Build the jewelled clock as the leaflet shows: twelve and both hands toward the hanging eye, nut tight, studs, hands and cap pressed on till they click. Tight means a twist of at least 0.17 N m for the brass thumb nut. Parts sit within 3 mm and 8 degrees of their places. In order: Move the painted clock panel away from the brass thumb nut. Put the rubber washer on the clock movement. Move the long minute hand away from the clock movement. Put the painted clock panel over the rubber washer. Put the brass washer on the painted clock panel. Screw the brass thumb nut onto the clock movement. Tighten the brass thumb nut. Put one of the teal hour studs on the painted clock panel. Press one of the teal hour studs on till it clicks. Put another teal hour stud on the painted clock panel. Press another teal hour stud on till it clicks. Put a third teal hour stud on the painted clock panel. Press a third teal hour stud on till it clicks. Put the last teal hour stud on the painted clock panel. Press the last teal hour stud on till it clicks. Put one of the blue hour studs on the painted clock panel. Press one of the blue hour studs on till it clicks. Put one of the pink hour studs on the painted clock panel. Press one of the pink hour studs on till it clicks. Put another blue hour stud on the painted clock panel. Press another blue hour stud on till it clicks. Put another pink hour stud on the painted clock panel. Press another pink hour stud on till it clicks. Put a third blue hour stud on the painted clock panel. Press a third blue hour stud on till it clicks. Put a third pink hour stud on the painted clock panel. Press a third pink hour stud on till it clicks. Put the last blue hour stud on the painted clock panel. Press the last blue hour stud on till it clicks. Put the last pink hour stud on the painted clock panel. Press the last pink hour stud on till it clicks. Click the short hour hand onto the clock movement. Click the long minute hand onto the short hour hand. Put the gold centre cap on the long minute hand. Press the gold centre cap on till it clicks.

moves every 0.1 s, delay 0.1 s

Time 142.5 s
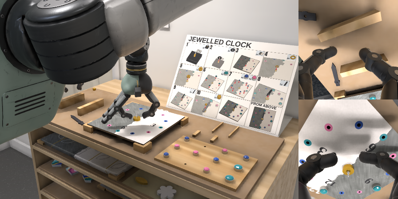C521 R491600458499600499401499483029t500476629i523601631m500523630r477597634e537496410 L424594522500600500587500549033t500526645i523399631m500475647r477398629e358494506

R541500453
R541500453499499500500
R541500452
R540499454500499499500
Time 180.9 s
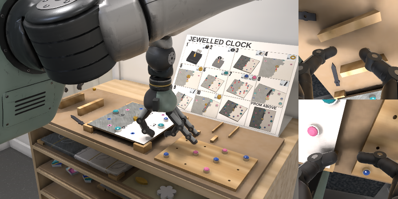C521 R507605436500600500593500462025t500477632i523601631m500520630r477601631e552497386 L424594522500600500587500549033t500526645i523399631m500475647r477398629e358494506

R507503468500519500500
R503501482499511500500
R500500495
hold
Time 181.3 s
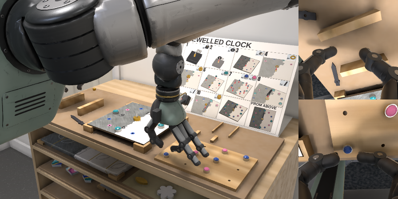C521 R510606425500600500581500441023t500479629i523601631m500520630r477601631e555499378 L424594522500600500587500549033t500526645i523399631m500475647r477398629e358494506

R500500500500500500500
R500499499
R500500499
R500506499
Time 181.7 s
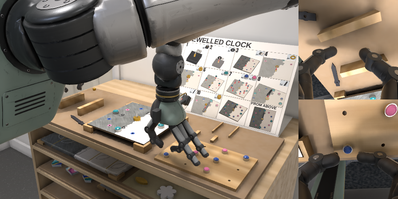C521 R510606425500600500581500441023t500479629i523601631m500520630r477601631e555499378 L424594522500600500587500549033t500526645i523399631m500475647r477398629e358494506

R500513500
R500515500
R499513499499501499500
R499507499
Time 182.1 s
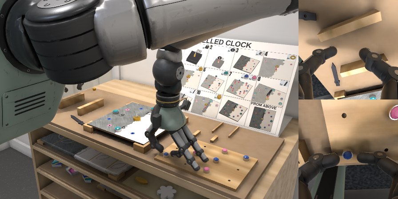C521 R510611426500600500581500441023t500479629i523601631m500520630r477601631e555503381 L424594522500600500587500549033t500526645i523399631m500475647r477398629e358494506

R500502499500500500500
hold
hold
R500501499i500501499m500499500r500501499
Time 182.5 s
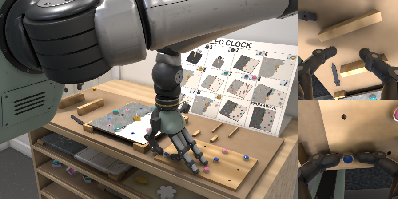C521 R510612426500600499581500441023t500479629i523601630m500520630r477601630e555503381 L424594522500600500587500549033t500526645i523399631m500475647r477398629e358494506

Rt500503500m500496500
hold
Rt500504500m500496500
Rm500496500
Rt500503500m500496500
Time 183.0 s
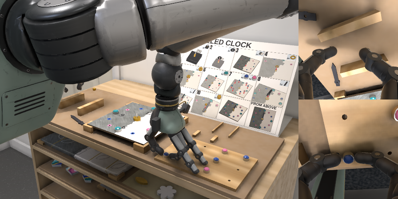C521 R510612426500600499581499441017t500481629i523601631m500516630r477601631e555503381 L424594522500600500587500549033t500526645i523399631m500475647r477398629e358494506

Rt500503500m500496500
Rt500504500m500501500
Rt500499500m500499500
Rt500501499i500500499m500496498r500500499
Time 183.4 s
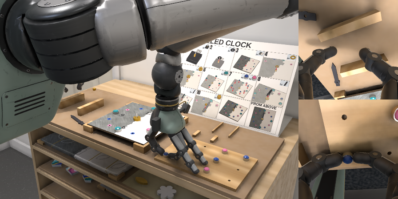C521 R510612426500600499581499441013t500483629i523601631m500514630r477601631e555503381 L424594522500600500587500549033t500526645i523399631m500475647r477398629e358494506

R500497498t500503498i500497502m500492496r500497502e500496499
R500492499i500494505r500494505e499492499
R499485499t500505498i500494505m500493497r500494505
R498481501501502500500t500503499i500495503m500496499r500495503
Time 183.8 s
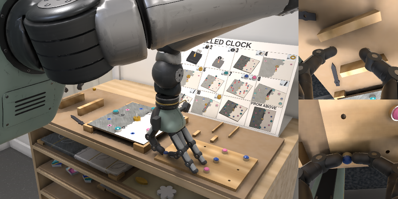C521 R510610426500600499581499441012t500483628i523594636m500512629r477594636e555500380 L424594522500600500587500549033t500526645i523399631m500475647r477398629e358494506

R491483509501512500500t500502500i500498501m500498500r500498501
R484488516500523500500i500501499r500501499
R478494524500531500500t500502499i500498501m500497498r500498501
R475498527500535501500i500496502m500496498r500496502
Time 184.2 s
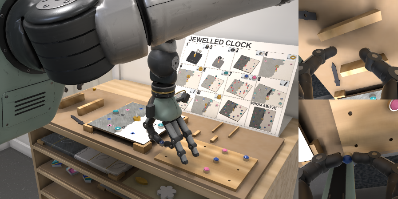C521 R505604431500600500564500423012t500483629i523592638m500513630r477592638e552498388 L424594522500600500587500549033t500526645i523399631m500475647r477398629e358494506

R474499527500536501500t500503498i500495503m500495497r500495503e483502536
R475499527500536500500t500504498i500494504m500494497r500494504
R475499527500536500500i500493504r500493504
R476500525500534500500t500504498i500495503m500493497r500495503
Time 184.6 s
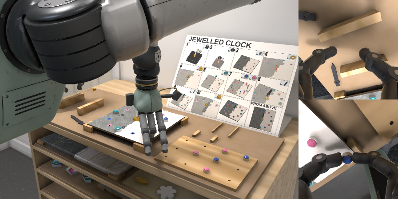C521 R494604443500600499516499401011t500483628i523585642m500512630r477585642e544500403 L424594522500600500587500549033t500526645i523399631m500475647r477398629e358494506

R480502521501529500500
R485503515501522500500t500505498i500498501m500492497r500498501
R492501507501512500500
Rm500493497
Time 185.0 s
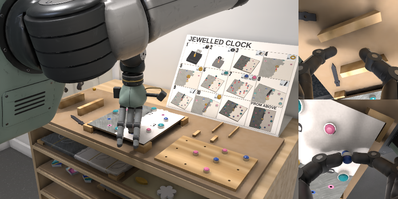C521 R486605452500600500477500403011t500484628i523581644m500512630r477581644e539502411 L424594522500600500587500549033t500526645i523399631m500475647r477398629e358494506

Rt500504498i500499500m500494497r500499500
Rt500502499i500500499m500497498r500500499
R500500499i500503498r500504498
R500503499499500501500i500506497m500496498r500506497
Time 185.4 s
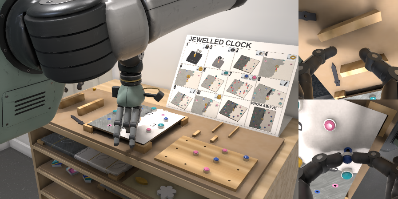C521 R486604452501600500476500403011t500484629i523580644m500513631r477580644e539503411 L424594522500600500587500549033t500526645i523399631m500475647r477398629e358494506

R500507498i500506497r500506497
R501507497
R501505498i500503498r500503498
R500503499
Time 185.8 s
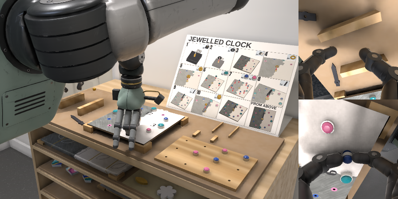C521 R486607452500600499476499403011t500484629i523586641m500513631r477586641e539505411 L424594522500600500587500549033t500526645i523399631m500475647r477398629e358494506

hold
hold
Rm500497499
Rt500501500m500499500
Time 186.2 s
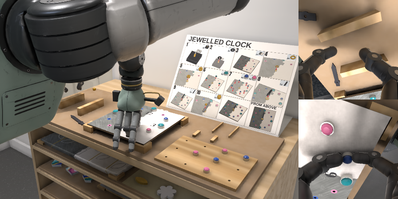C521 R486608452500600499475499403011t500484628i523588640m500513631r477588640e539505411 L424594522500600500587500549033t500526645i523399631m500475647r477398629e358494506

Rt500499500m500501500
hold
Rt500499500
R500498498t500498500m500501500
R499491497t500496500m500503500
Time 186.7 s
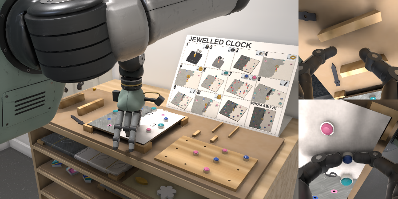C521 R486608452500600499475499403014t500482629i523588640m500514631r477588640e539505411 L424594522500600500587500549033t500526645i523399631m500475647r477398629e358494506

R498485496t500494500m500505500
R497489490t500496500i500503498r500503498e501490496
R496498485500499500500t500499500i500509494r500509494
R497505489t500501500i500510493r500510493
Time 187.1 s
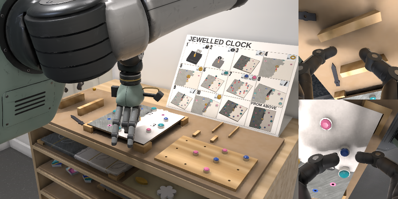C521 R485604450500600499475499403023t500478629i523588639m500518631r477588639e539502410 L424594522500600500587500549033t500526645i523399631m500475647r477398629e358494506

R500509495i500509494r500509493
R501511499i500507495r500507495
R500513498t500500502
R500511496
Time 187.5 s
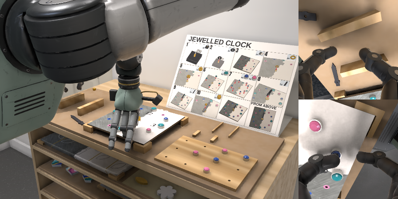C521 R484606448500600500476500403021t500480625i523601631m500519631r477601631e539503410 L424594522500600500587500549033t500526645i523399631m500475647r477398629e358494506

Rt500498506
Rt500497507
Rt500497508
Rt500496509
R500504495
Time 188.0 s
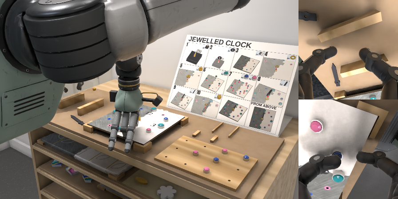C521 R484606448500600501476501403020t500481625i523602630m500519631r477602630e540503410 L424594522500600500587500549033t500526645i523399631m500475647r477398629e358494506

R500499494t500495509
R501496495t500495508
R505494495498501500500
R516495491499503500500t500496504
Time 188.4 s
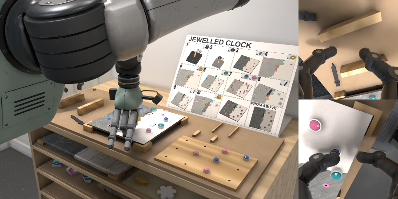C521 R484604447500600500476500403023t500478632i523602630m500519631r477602630e540502409 L424594522500600500587500549033t500526645i523399631m500475647r477398629e358494506

R528497487500504500500
R540499481500505500500t500502497
R547499477500506500500t500503495i500501499r500500499e524498456
R553499475500507500500t500503495r500501499e523499450
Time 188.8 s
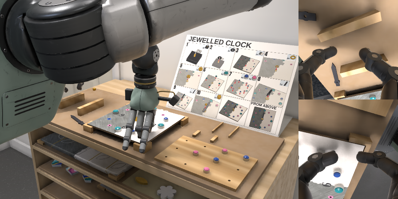C521 R498603441500600499470499405025t500477633i523602630m500519631r477602630e547502399 L424594522500600500587500549033t500526645i523399631m500475647r477398629e358494506

R555499474500508500500r500501499e521502447
R551500475500507500500e515503452
R546501478500506500500
R534504484500505499500
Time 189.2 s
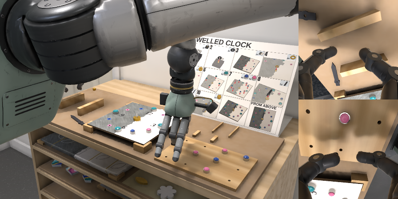C521 R524604430499600500459499409022t500479629i523601630m500519631r477603629e557502371 L424594522500600500587500549033t500526645i523399631m500475647r477398629e358494506

R522508490499503499500
R509506495
hold
hold
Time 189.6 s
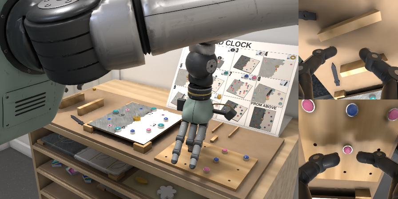C521 R530606427500600499456499410022t500479629i523601630m500519631r477603629e558504367 L424594522500600500587500549033t500526645i523399631m500475647r477398629e358494506

R499499499
hold
hold
R499507500501501500500
R499514500
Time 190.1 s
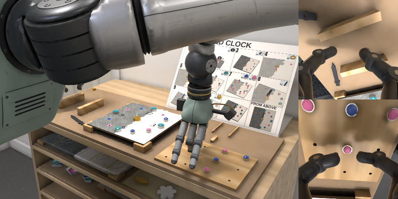C521 R530606427500600499456499410022t500479629i523601630m500519631r477603629e558505367 L424594522500600500587500549033t500526645i523399631m500475647r477398629e358494506

R499515499501500499500
R499513499
R499507499
hold
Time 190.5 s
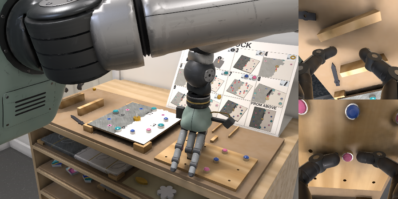C521 R529612428501600500456500410022t500479629i523601630m500519630r477603629e559508368 L424594522500600500587500549033t500526645i523399631m500475647r477398629e358494506

Rm500501501
hold
Rt500501501m500499501
R500501499500501500500t500504501m500496501
hold
Rt500505500m500495500
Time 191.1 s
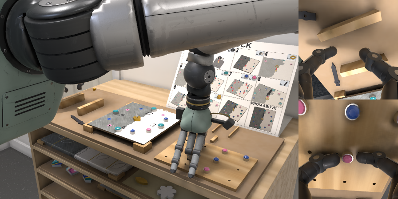C521 R529612428501600500455500410021t500480629i523601630m500518630r477603629e559508368 L424594522500600500587500549033t500526645i523399631m500475647r477398629e358494506

Rm500495500
Rt500504500m500495500
Rt500499500m500499500
Rt500500499i500500499m500497499r500498501
R499502499t500502498i500498502m500494497r500494505
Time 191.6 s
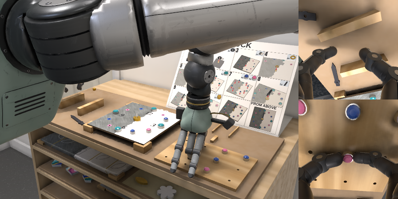C521 R530612428501600500455500411013t500483629i523601630m500514630r477603629e559508368 L424594522500600500587500549033t500526645i523399631m500475647r477398629e358494506

Rt500504498i500494505m500493497r500494505
R499500499i500494505m500494497r500494505
R499496499t500505499i500493505m500494498r500494505
R500492499i500494504r500493505
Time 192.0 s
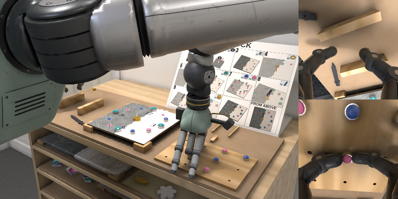C521 R529612427501600500455500411012t500483628i523595636m500512629r477596635e559508368 L424594522500600500587500549033t500526645i523399631m500475647r477398629e358494506

R500484499t500505498i500496503m500493497r500493504
R497478500i500495503r500493504
R489475505r500493504e496484508
R478476513i500498501r500493504
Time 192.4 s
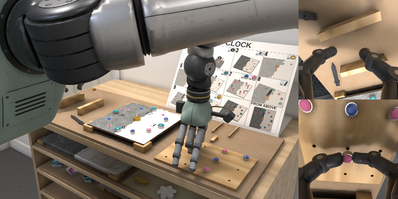C521 R529605428501600500455500411011t500484628i523588641m500513630r477587640e558503368 L424594522500600500587500549033t500526645i523399631m500475647r477398629e358494506

R464485522i500497501r500493504
R453495529
R446499533500499501500i500496502r500496502e480498559
R446500532i500495503e475496557
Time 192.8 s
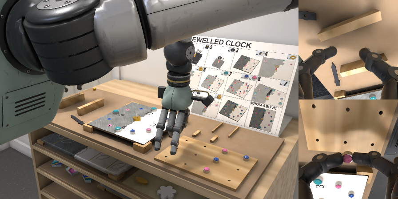C521 R512600438501600500455500411011t500484628i523584642m500513630r477580644e552500388 L424594522500600500587500549033t500526645i523399631m500475647r477398629e358494506

R447500531e472499554
R447499531e465495553
R447499531e460490550
R447499531e458495546
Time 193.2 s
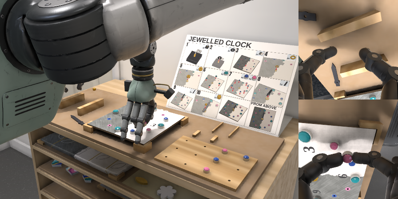C521 R488600453501600500456500410011t500484628i523580645m500513630r477578645e536496412 L424594522500600500587500549033t500526645i523399631m500475647r477398629e358494506

R452499528e462503538
R459501525e465505531
R473509515e476509521
R486515507
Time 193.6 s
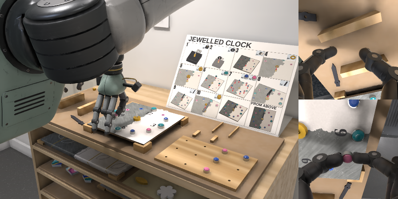C521 R468601465501600500456500410011t500484628i523579645m500513630r477578645e521498425 L424594522500600500587500549033t500526645i523399631m500475647r477398629e358494506

R496512502
R500504499
hold
hold
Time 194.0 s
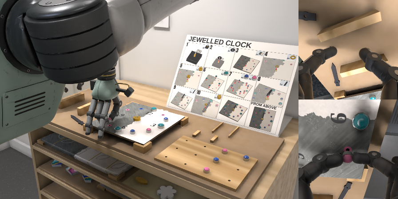C521 R466605466500600500456500410011t500484628i523579645m500513630r477578645e520500427 L424594522500600500587500549033t500526645i523399631m500475647r477398629e358494506

R501502499
R501506498
R501507498
R500505499
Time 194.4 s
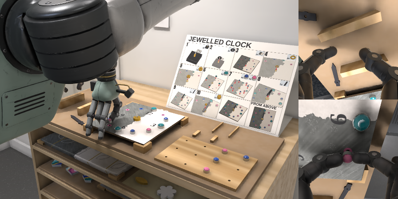C521 R466607466500600500456500410011t500484628i523579645m500513630r477578645e520502427 L424594522500600500587500549033t500526645i523399631m500475647r477398629e358494506

R500502499
hold
R500499498500500500500
hold
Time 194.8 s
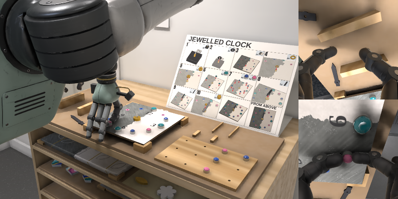C521 R466608466500600500456500410011t500484628i523579645m500513630r477578645e520502427 L424594522500600500587500549033t500526645i523399631m500475647r477398629e358494506

Rt500503499i500501499m500494498
Rt500501499i500500499m500498499
R500500499500501500500t500499500i500500501m500501500
Ri500500501
R500499499500500500500t500499500
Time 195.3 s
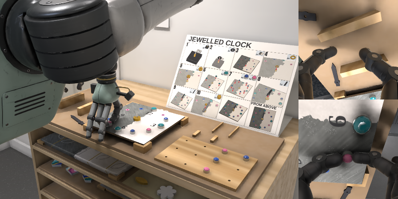C521 R466608466500600500455500411013t500483629i523581645m500514630r477578645e520503427 L424594522500600500587500549033t500526645i523399631m500475647r477398629e358494506

Rt500499500i500501499m500501500
R500498498t500497500i500502499m500503500
R500491497t500495500i500502499m500505500
R499484495t500497500i500505497r500504498
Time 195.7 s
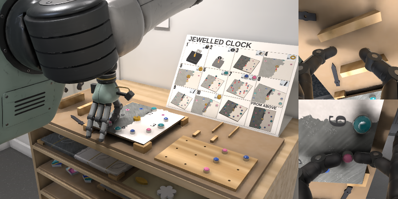C521 R466607466500600500455500411017t500481629i523578647m500516630r477578645e520502427 L424594522500600500587500549033t500526645i523399631m500475647r477398629e358494506

R496489490i500515491r500514492
R494498486i500517489r500518489
R495505490i500519486r500515490
R498509496i500514489r500511492
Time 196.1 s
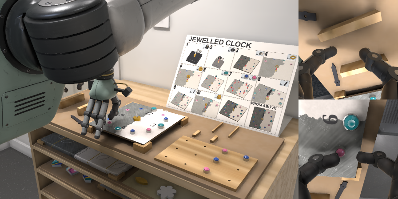C521 R464604462500600500455500411023t500479628i523589640m500519631r477593637e521501426 L424594522500600500587500549033t500526645i523399631m500475647r477398629e358494506

R500511499i500510492r500507494
R500512498i500508494
Rt500499504r500502498
R499509496t500498505
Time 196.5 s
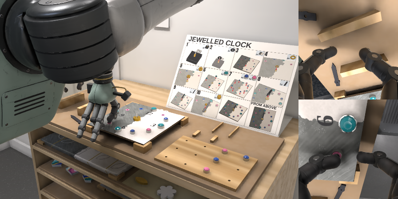C521 R464606462501600501455501411021t500481624i523599632m500519631r477601630e521502427 L424594522500600500587500549033t500526645i523399631m500475647r477398629e358494506

Rt500497507
Rt500496508i500501499
R499507496
R499503496t500495508
R499498496t500495509
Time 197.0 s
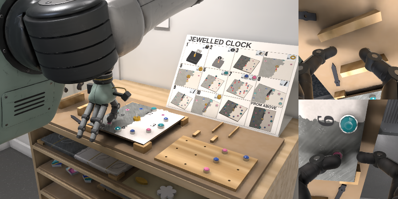C521 R464606462501600501455502411021t500481626i523602630m500519631r477601630e521502427 L424594522500600500587500549033t500526645i523399631m500475647r477398629e358494506

R499493497t500495508
R502490497t500495506
R512490492499506500500
R524492485499512500500t500501497r500501500
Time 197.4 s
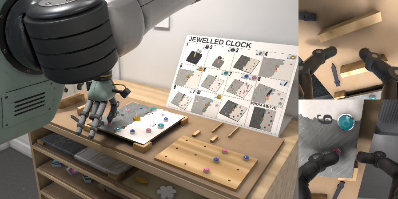C521 R464603461501600500455500411025t500477633i523602630m500519631r477601630e521500426 L424594522500600500587500549033t500526645i523399631m500475647r477398629e358494506

R537495477500519501500t500503495e531497473
R546498472500524500500i500501499
R552500469500527500500
R554500469500527500500
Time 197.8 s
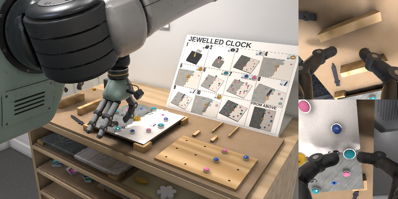C521 R482601451500600500429500430023t500479630i523602629m500519631r477603629e539499409 L424594522500600500587500549033t500526645i523399631m500475647r477398629e358494506

R554500468500527500500e534502449
R554499468500528500500e530500445
R554499468500529500500
R554500468500528500500
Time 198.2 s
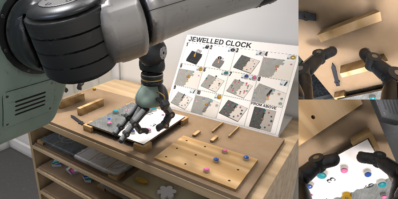C521 R506601438500600500406500466023t500479629i523603629m500519631r477602629e553501385 L424594522500600500587500549033t500526645i523399631m500475647r477398629e358494506

R555500468499528499500
R554499469500528499500
R550499470500526500500e506505451
R544501473500523500500
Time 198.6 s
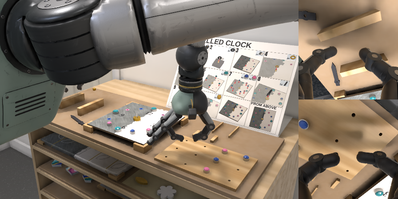C521 R530601425500600500400500508023t500479629i523603629m500519631r477602629e559504360 L424594522500600500587500549033t500526645i523399631m500475647r477398629e358494506

R529508483500516499500
R515515491500508499500
R506511497499503499500
hold
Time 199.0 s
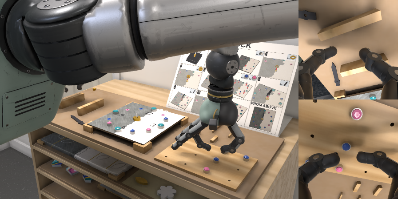C521 R542606419500600500404500528023t500479629i523603629m500519631r477602629e559507353 L424594522500600500587500549033t500526645i523399631m500475647r477398629e358494506

hold
hold
hold
hold
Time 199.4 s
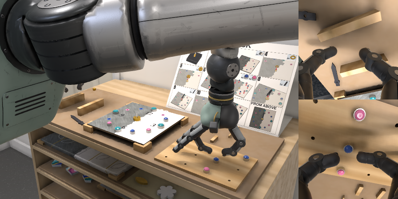C521 R542606419501600499404501528023t500479629i523603629m500519631r477602629e559507354 L424594522500600500587500549033t500526645i523399631m500475647r477398629e358494506

hold
R499500500
hold
hold
R499499499
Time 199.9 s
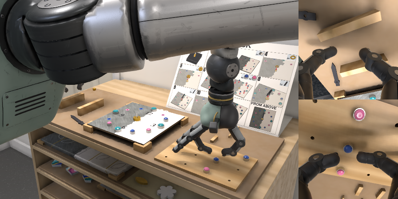C521 R541606419501600499404501528023t500479629i523603629m500519631r477602629e559507354 L424594522500600500587500549033t500526645i523399631m500475647r477398629e358494506

hold
R499503499
R499509499501500501500
R499513499
R499514499
R499510500500500500500
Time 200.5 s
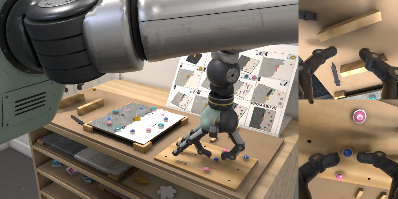C521 R541610419500600500404500528023t500479629i523603629m500519631r477602629e560510354 L424594522500600500587500549033t500526645i523399631m500475647r477398629e358494506

R499504499
hold
hold
Rt500502500m500497500
R499500500500501500500t500504500m500495500
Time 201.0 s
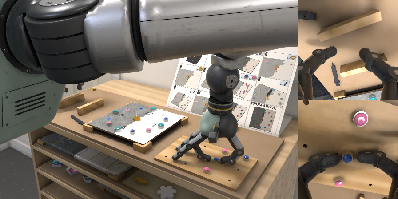C521 R541612419500600500404500528023t500479629i523603629m500519630r477602629e560510354 L424594522500600500587500549033t500526645i523399631m500475647r477398629e358494506

hold
Rt500504500m500495500
R499500499t500504500m500495500
Rm500495500
